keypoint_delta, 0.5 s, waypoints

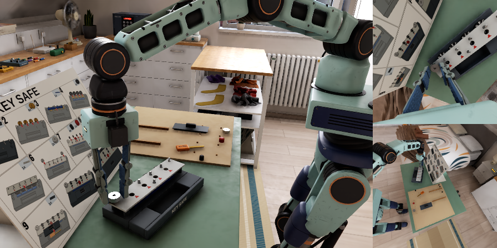R -136 397 549, 0 100 0, 84 0 54, 31. Base. Camera 476, 2 40 92, 100 -5 0

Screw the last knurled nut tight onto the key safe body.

R534464554501500496496500503 B500500500
